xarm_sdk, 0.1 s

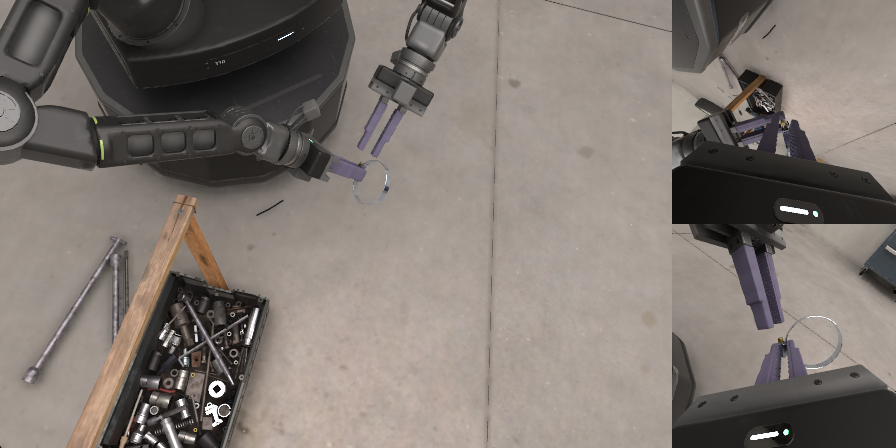R 447 58 260, 35 71 -61, 87 0 50, 13. L 424 103 281, 35 -71 -61, 75 60 -27, 19. Camera 794 -324 1178, -27 29 -92, 54 84 11
right.set_servo_cartesian([447.1, 57.9, 259.8, 140.7, -38.0, 116.6])
right.set_gripper_position(101)
left.set_servo_cartesian([424.1, 102.9, 281.5, -156.5, 48.1, 146.7])
left.set_gripper_position(146)

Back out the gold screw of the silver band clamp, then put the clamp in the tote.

right.set_servo_cartesian([447.2, 57.9, 259.8, 140.6, -37.9, 116.6])
right.set_gripper_position(0)
left.set_servo_cartesian([427.9, 96.5, 275.8, -156.5, 48.1, 146.8])
left.set_gripper_position(104)
